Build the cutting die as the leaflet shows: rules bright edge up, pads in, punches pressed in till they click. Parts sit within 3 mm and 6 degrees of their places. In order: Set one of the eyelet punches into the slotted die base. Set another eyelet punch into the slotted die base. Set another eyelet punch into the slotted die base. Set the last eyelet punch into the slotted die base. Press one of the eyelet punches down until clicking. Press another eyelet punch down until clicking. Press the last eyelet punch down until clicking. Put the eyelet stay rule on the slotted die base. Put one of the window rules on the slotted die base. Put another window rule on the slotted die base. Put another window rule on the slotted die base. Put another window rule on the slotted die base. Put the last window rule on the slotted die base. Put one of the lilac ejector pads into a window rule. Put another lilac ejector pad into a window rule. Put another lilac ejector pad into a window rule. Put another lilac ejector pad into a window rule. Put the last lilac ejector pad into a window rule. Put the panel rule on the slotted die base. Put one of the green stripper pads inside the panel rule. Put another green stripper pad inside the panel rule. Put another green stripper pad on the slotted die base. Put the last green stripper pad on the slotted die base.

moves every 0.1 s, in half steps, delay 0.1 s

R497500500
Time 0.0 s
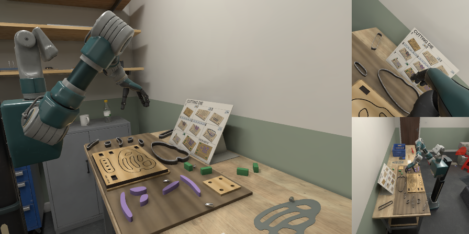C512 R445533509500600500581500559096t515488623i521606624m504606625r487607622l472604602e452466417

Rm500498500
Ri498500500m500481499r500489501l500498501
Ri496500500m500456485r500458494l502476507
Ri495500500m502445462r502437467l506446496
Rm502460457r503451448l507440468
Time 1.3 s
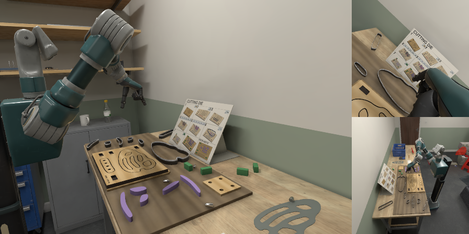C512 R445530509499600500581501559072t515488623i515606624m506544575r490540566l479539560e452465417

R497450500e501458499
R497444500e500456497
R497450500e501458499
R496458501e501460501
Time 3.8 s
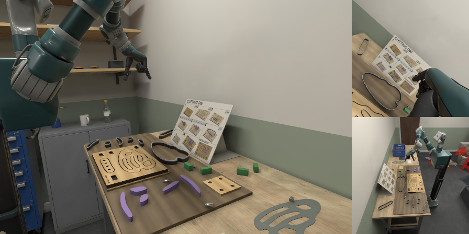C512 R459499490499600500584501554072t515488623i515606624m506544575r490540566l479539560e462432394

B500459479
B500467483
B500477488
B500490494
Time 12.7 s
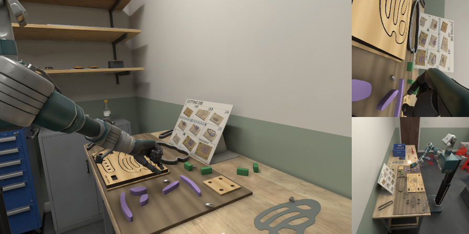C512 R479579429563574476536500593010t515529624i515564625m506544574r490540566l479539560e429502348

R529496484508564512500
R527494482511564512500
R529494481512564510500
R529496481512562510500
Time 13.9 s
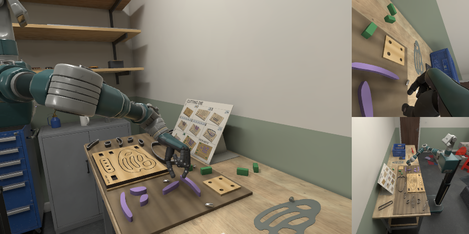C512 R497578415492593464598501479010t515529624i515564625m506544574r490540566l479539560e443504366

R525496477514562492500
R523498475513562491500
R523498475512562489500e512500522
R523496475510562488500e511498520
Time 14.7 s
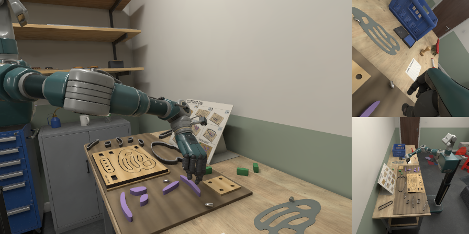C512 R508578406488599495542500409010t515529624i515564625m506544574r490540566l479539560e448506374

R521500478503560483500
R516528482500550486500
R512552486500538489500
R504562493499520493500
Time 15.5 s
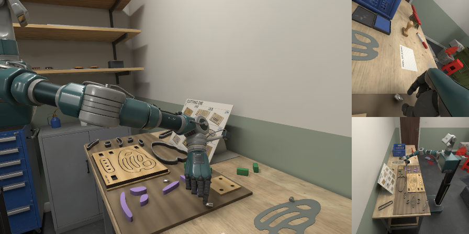C512 R514592401500600500497500400010t515529624i515564625m506544574r490540566l479539560e450515382

hold
R497498500i500501500
R501500499
R503504497501502499500
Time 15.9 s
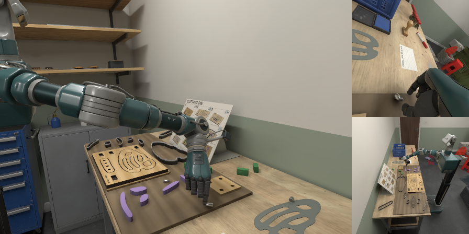C512 R514592401500600500496500400011t515529624i515564625m506544574r490540566l479539560e450515383

R504504496501504499500
R502506496
R499508499
R497510503
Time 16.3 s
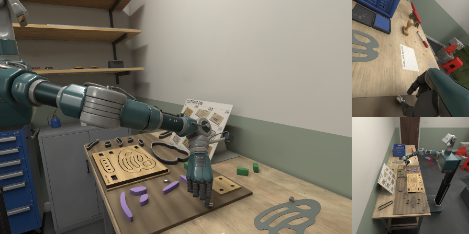C512 R516593400500600501495501400011t515529624i515565625m506544574r490540566l479539560e450516384

R497508503
R497506500
R496506498
R497506500
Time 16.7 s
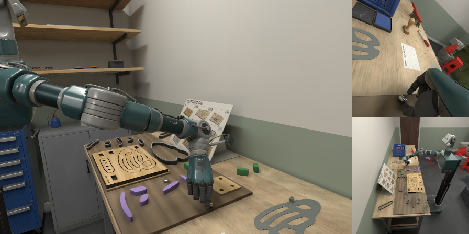C512 R516595400500600500495500400011t515529624i515565625m506544574r490540566l479539560e450517385

R496504501
R496498501
Rt501499501
hold
hold
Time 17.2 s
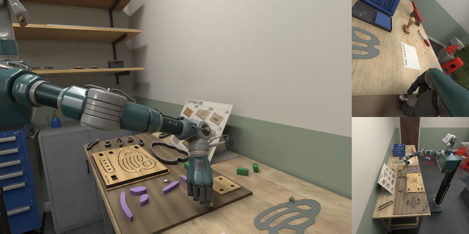C512 R515596400500600501495501400010t515529624i515565625m506544574r490540566l479539560e450517385

hold
Rt501499500
Rt501501500i500499500
Rt500505500i500496500
R499498501i500496500
Rt500505500i500495500
Rt500506500i500495500
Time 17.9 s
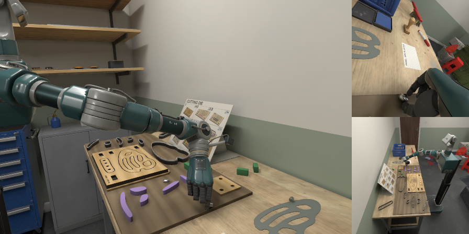C512 R516596400500600501495501400006t515532625i516561625m506544574r490540566l479539560e450517385

R496498498t501506500i501495500
Rt501507499i501495500
Rt500503499i500498500
Rt501507498i501494498m500500499r500500499l500500499
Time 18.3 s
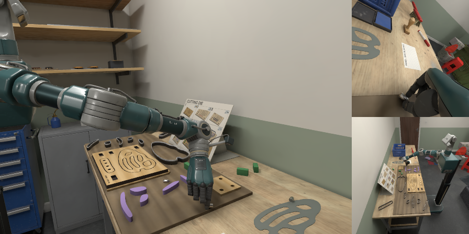C512 R516596400500600501495501400001t515535625i516558626m506544574r490540566l479539560e450517385

Rt501511497i501490496m500500497r500500497l500500497
Rt501508497i501493497l501500497
Rt501506498i501495498m500500497r500500497
Rm500500497r500500497l500500497
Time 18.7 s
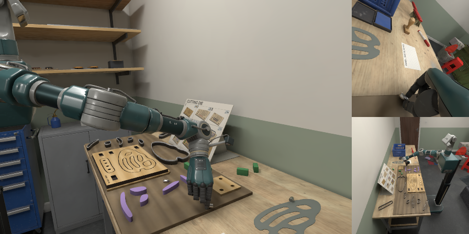C512 R516596400500600500495500400000t515536624i516557625m506544571r490540563l479539557e450517385

Rm500500497
Rm500500497r500501498l500501498
hold
hold
R496468501
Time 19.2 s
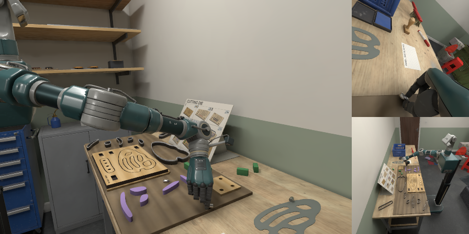C512 R516596400500600500495500400000t515536625i516557625m506544568r491541560l479540554e450517385

R493436504500498500500t500505499i500496499r499501499
R480418519500486500500
R463420537500470500500
R446446556500454500500i501495498
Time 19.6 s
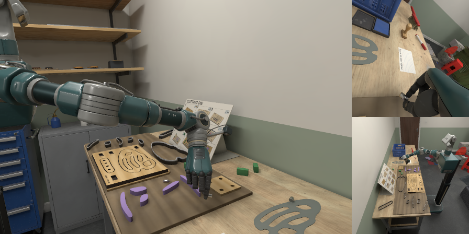C512 R513583402500600500502500400000t515536625i516557626m506544567r490542560l479540554e448510377

R434478570499442501500e487480466
R427498577499438501500t501505498i501494498
R425500578499436501500t501506498
R425502575500436503500t501507498i501493498m500500499r500500499l500500499
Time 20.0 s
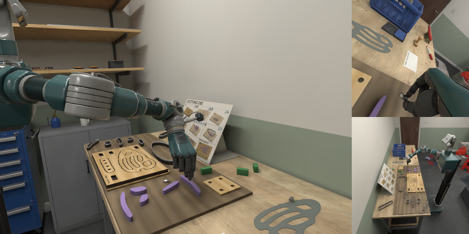C512 R499578417500600500543500410000t515536624i516557625m506544567r490542560l479540554e446508371

R425500575501438501500
R427500577501438501500i501494498m500500499l500501499e499494496
R427500577500436500500
R428500578500436500500
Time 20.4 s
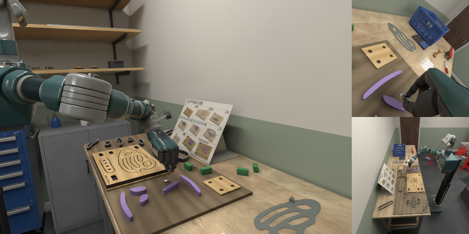C512 R484578433500600500579500439000t515536624i516556625m506544567r490541559l478541553e446507371

R427502577501436501500
R427500577501438501500
R425500575501438501500e508500517
R427500577500436500500e512494524
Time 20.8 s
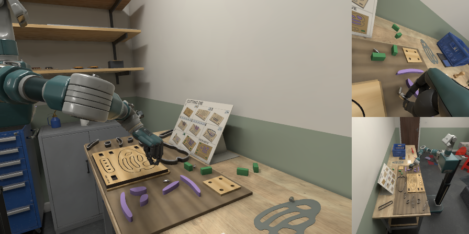C512 R468578449500600500598500481000t515536624i516556625m506544567r490542559l478541553e447508374

R427498577500436500500
R427500577500438503500
R427500577500438503500
R427500577500436500500e514498539
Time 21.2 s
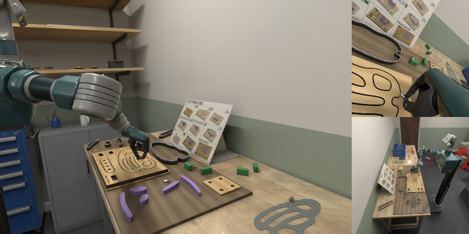C512 R453578465499600499596501528000t515536624i516556625m506544567r490542559l478541553e450509381

R425500575500436500500
R425498575501438501500
R427500577501438501500
R427500577501436501500e512494554
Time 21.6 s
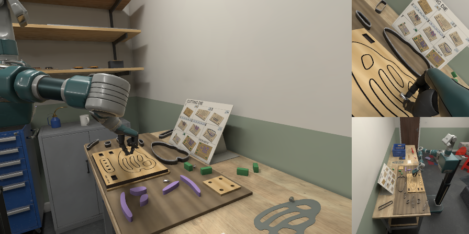C512 R437578481500600499573501568000t515536624i516556625m506544567r490542559l478541553e453509392

R427500577501436501500e512486563
R427500577500438500500e510484572
R428502576500438500500
R433512571500442503500
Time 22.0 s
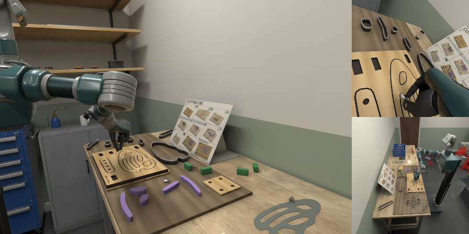C512 R422579497501600499534501594000t515536624i516556625m506544567r490542559l478541553e456506408

R440526562500450503500
R461540540501468501500
R482546516500486500500e495522524
R496530501500496500500
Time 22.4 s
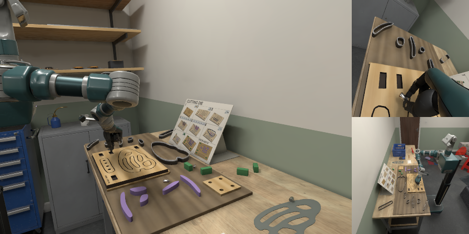C512 R411585508500600499503501600000t515536624i516557625m506544566r490542559l478541553e455509419

R497510500
hold
R499500501
hold
hold
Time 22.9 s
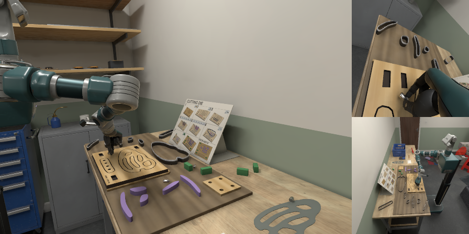C512 R411588508500600499502501600000t515536624i516557625m506544566r490542559l478541553e455510419

hold
R499502501
hold
R497500500
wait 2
R499500501503500500500
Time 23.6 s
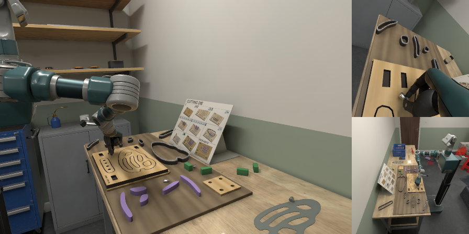C512 R412588508500600499502501600000t515536624i516557625m506544566r490542559l478541553e455510419

hold
R497500500503502500500
R497504500
R497506500
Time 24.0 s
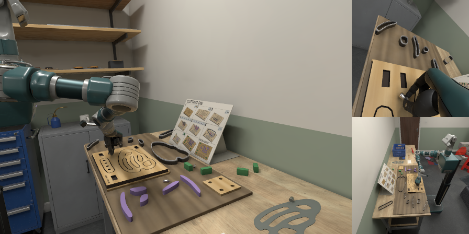C512 R412588508500600501503499600000t515536624i516557625m506544566r490542559l478541553e455511418

R497506500
R497506500
R497506500t500505499i501493498
R497504500
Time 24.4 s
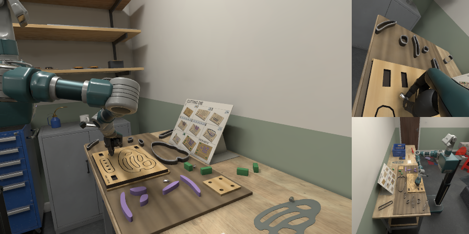C512 R412589508500600501503499600000t515536624i516556625m506544566r490542559l478541553e454512418

R497504500
R497500500i501495498
Rt501506498
hold
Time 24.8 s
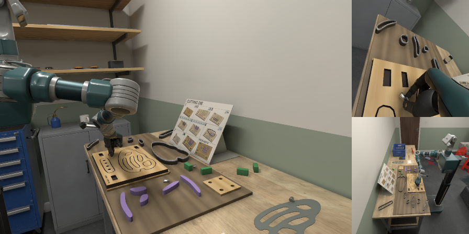C512 R412590508500600501503499600000t515536625i516556625m506544566r490542559l478541553e454513418

hold
hold
hold
Rt500503499i500496499
Rt500501500i500499500
